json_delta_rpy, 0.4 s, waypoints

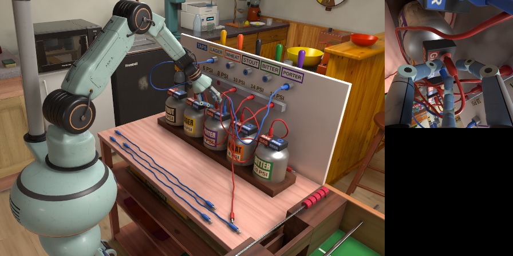R 654 45 239, 48 -35 -81, 77 -27 57, 29, tips 0 -22 147, 19 11 146, -21 12 147. Base. Camera -305 -945 844, 57 67 -47, 78 -63 3

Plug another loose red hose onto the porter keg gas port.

{"arm": {"position": {"x": 6.0, "y": -4.3, "z": 10.4}, "rotation": {"roll": 12.7, "pitch": 11.3, "yaw": 6.1}, "thumb": {"thumb_x": 0.0, "thumb_y": -0.1, "thumb_z": 0.0}, "index": {"index_x": 0.4, "index_y": 0.4, "index_z": 0.5}, "middle": {"middle_x": 2.5, "middle_y": 1.0, "middle_z": 0.0}}, "base": {"forward": 0.2, "left": 0.0, "turn_left": 0.0}}
